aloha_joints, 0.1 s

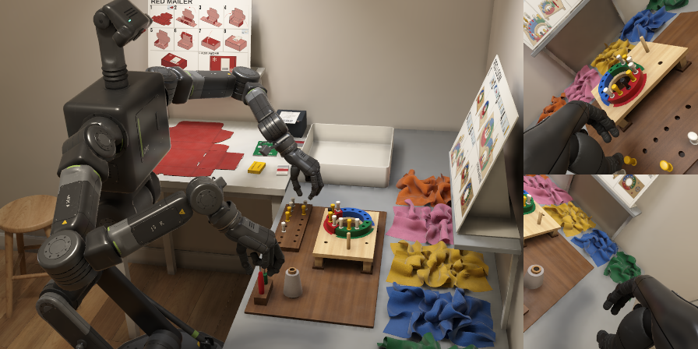R joints 34 67 -22 114 64 -75 22, 456 -350 210, 0 0 -100, 98 18 0, 30, tips 15 24 124, 23 69 126, 6 69 125, -10 40 66, -21 39 59. L joints 69 55 -85 117 40 -62 61, 462 188 103, 1 0 -100, -98 20 -1, 21, tips 15 -29 124, 24 -65 125, 6 -65 125, -10 -41 66, -22 -39 59. Torso joints 332. Base. Camera 766 -1459 1039, -23 86 -46, 97 23 -5
[1.198, 0.961, -1.489, 2.042, 0.696, -1.082, 1.063, 0.22, 0.015, -0.029, 0.124, 0.024, -0.065, 0.125, 0.006, -0.065, 0.125, -0.010, -0.041, 0.066, -0.022, -0.039, 0.059, 0.596, 1.176, -0.388, 1.993, 1.111, -1.302, 0.378, 0.31, 0.015, 0.024, 0.124, 0.023, 0.069, 0.126, 0.006, 0.069, 0.125, -0.010, 0.040, 0.066, -0.021, 0.039, 0.059, 0.332, 0.000, 0.000, 0.000]

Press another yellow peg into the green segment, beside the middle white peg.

[1.141, 0.975, -1.498, 2.052, 0.625, -1.085, 1.132, 0.22, 0.015, -0.029, 0.124, 0.024, -0.065, 0.125, 0.006, -0.065, 0.125, -0.010, -0.041, 0.065, -0.021, -0.040, 0.059, 0.596, 1.176, -0.389, 1.993, 1.109, -1.302, 0.379, 0.31, 0.015, 0.024, 0.124, 0.023, 0.069, 0.126, 0.006, 0.069, 0.125, -0.010, 0.040, 0.066, -0.022, 0.039, 0.059, 0.332, 0.000, 0.000, 0.000]
